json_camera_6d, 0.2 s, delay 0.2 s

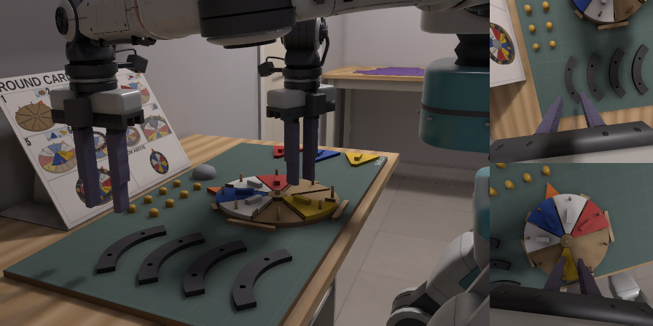R 105 24 891, 2 96 29, 79 -20 58, 30. L -206 56 707, 2 96 29, 90 11 -42, 43. Base. Camera 359, -2 -96 -29
{"right": {"position": [0.105, 0.024, 0.891], "rotation": [-0.616, -0.214, 0.758, 0.787, -0.195, 0.585], "gripper": 0.030}, "left": {"position": [-0.206, 0.056, 0.707], "rotation": [0.432, -0.271, 0.860, 0.901, 0.107, -0.420], "gripper": 0.043}, "base": [0.000, 0.000, 0.000]}

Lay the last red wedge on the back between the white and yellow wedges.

{"right": {"position": [0.103, -0.014, 0.983], "rotation": [-0.359, -0.256, 0.898, 0.933, -0.127, 0.337], "gripper": 0.030}, "left": {"position": [-0.206, 0.056, 0.707], "rotation": [0.432, -0.271, 0.860, 0.901, 0.106, -0.420], "gripper": 0.043}, "base": [0.000, 0.000, 0.000]}
